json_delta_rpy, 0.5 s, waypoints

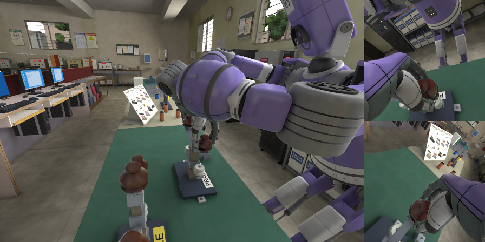R 525 -92 219, -1 0 -100, 45 -89 0, 46, tips 15 14 124, 24 76 125, 6 75 125, -10 43 56. L 482 106 220, -1 1 -100, 80 60 0, 47, tips 15 -16 124, 24 -77 126, 6 -77 125, -10 -43 56. Base. Camera 557 574 456, -1 -94 -34, -100 0 2

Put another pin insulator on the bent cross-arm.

{"right": {"position": {"x": 0.0, "y": 1.1, "z": -0.4}, "rotation": {"roll": 0.9, "pitch": -0.2, "yaw": 55.8}, "grip": 0.59, "thumb": {"thumb_x": -1.0, "thumb_y": -3.0, "thumb_z": 0.0}, "index": {"index_x": 0.1, "index_y": 7.1, "index_z": 0.0}, "middle": {"middle_x": 0.0, "middle_y": 7.8, "middle_z": 0.0}, "ring": {"ring_x": 0.0, "ring_y": -1.3, "ring_z": 6.6}}, "left": {"position": {"x": 0.6, "y": -0.4, "z": -1.0}, "rotation": {"roll": 0.5, "pitch": -0.3, "yaw": 55.8}, "grip": 0.59, "thumb": {"thumb_x": 0.0, "thumb_y": 4.3, "thumb_z": 0.0}, "index": {"index_x": -0.1, "index_y": -5.8, "index_z": -0.1}, "middle": {"middle_x": 0.0, "middle_y": -5.7, "middle_z": 0.0}, "ring": {"ring_x": 0.0, "ring_y": 3.5, "ring_z": 7.7}}}
